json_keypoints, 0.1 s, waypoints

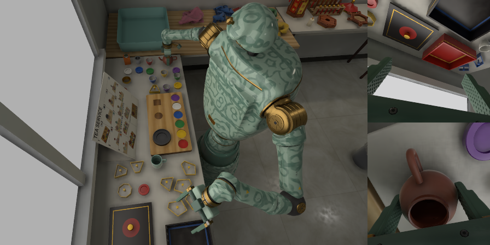R 65 -694 31, 0 0 -100, 40 92 0, 79. L 466 331 270, 64 0 -77, -1 100 0, 110. Base. Camera 559 407 1095, -28 -45 -85, -88 46 4
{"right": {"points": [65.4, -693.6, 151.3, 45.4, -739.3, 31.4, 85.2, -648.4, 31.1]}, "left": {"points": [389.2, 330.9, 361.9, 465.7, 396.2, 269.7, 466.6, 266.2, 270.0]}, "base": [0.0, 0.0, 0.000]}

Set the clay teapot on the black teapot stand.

{"right": {"points": [84.4, -698.6, 182.1, 67.1, -740.5, 62.0, 103.0, -656.8, 62.2]}, "left": {"points": [389.7, 331.0, 362.5, 466.2, 396.2, 270.3, 467.1, 266.2, 270.7]}, "base": [0.2, -0.1, 0.001]}
